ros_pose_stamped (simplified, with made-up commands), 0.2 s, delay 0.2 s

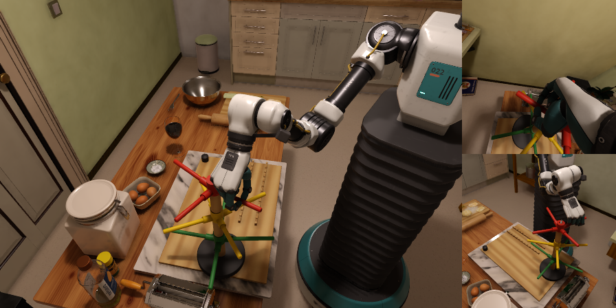R 618 -261 1124, -3 17 -98, 100 4 -3, 0, tips 19 35 107, 19 55 109, 6 45 63, -10 43 56, -22 42 51. Base. Camera 973 15 1712, -56 -47 -69, -62 78 -3
pose: {position: {x: 0.6180, y: -0.2610, z: 1.1241}, orientation: {x: -0.689, y: -0.719, z: -0.051, w: 0.073}}
gripper: {position: 0.0002}
thumb: {thumb_x: 0.0191, thumb_y: 0.0348, thumb_z: 0.1069}
index: {index_x: 0.0194, index_y: 0.0553, index_z: 0.1086}
middle: {middle_x: 0.0061, middle_y: 0.0448, middle_z: 0.0628}
ring: {ring_x: -0.0099, ring_y: 0.0434, ring_z: 0.0557}
little: {little_x: -0.0218, little_y: 0.0422, little_z: 0.0507}
base: {forward: 0.0000, left: 0.0000, turn_left: 0.000}

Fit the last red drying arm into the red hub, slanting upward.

pose: {position: {x: 0.6179, y: -0.2644, z: 1.1249}, orientation: {x: -0.692, y: -0.714, z: -0.104, w: 0.023}}
gripper: {position: 0.0000}
thumb: {thumb_x: 0.0183, thumb_y: 0.0528, thumb_z: 0.0958}
index: {index_x: 0.0217, index_y: 0.0391, index_z: 0.0979}
middle: {middle_x: 0.0060, middle_y: 0.0448, middle_z: 0.0627}
ring: {ring_x: -0.0100, ring_y: 0.0435, ring_z: 0.0556}
little: {little_x: -0.0214, little_y: 0.0422, little_z: 0.0506}
base: {forward: 0.0001, left: 0.0000, turn_left: 0.000}
